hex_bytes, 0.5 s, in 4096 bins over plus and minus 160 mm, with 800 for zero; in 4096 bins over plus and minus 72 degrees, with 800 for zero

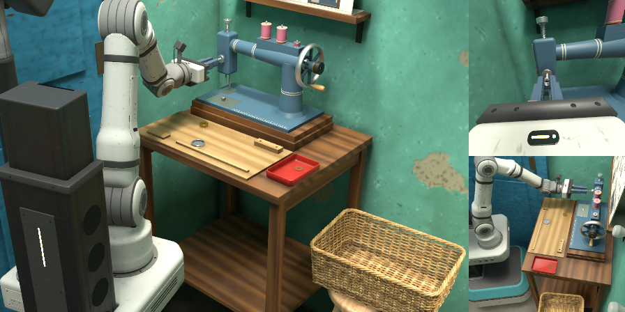R -61 623 1808, 64 0 77, 77 1 -64, 12. Base. Camera 793, 0 46 89, 100 -1 0

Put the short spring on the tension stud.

7FD7FE90F800800800EB8800800800
